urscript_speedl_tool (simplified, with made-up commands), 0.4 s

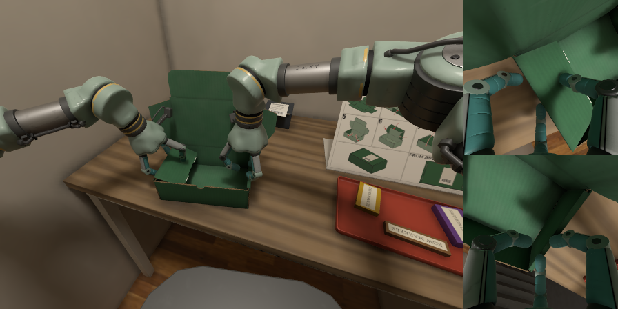R 39 366 388, 1 100 1, 99 0 -15, 30, tips 0 -23 133, 20 12 133, -20 11 132. L -181 382 449, 32 91 26, 94 -29 -16, 63, tips 0 40 141, 34 -20 141, -34 -19 141. Base. Head 8 38. Camera 1246, 0 62 78, 100 0 0

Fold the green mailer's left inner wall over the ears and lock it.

right: speedl(in_tool([0.000, 0.000, 0.000, 0.00, 0.00, 0.00]), a=5)
right: rq_move(161)
right: set_thumb([0.000, 0.000, 0.000])
right: set_index([0.000, 0.000, 0.000])
right: set_middle([0.000, 0.000, 0.000])
left: speedl(in_tool([-0.017, -0.016, 0.046, 0.40, 0.04, 0.08]), a=5)
left: rq_move(169)
left: set_thumb([0.000, -0.014, -0.005])
left: set_index([-0.017, 0.010, -0.006])
left: set_middle([0.019, 0.011, -0.007])
set_base([0.000, 0.000, 0.000])
set_head([0.00, 0.00])
